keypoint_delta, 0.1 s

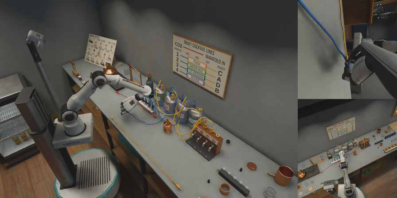R -293 1175 1373, -56 70 44, -59 3 -81, 3, tips 25 50 154, 26 85 156, 9 65 88, -14 61 79, -32 60 71. Base. Camera 2029, -4 61 79, 100 6 0

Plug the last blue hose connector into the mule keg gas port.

R516463500513504503519507510t502519491i504481490m500499500r500500500l500500500 B500500500
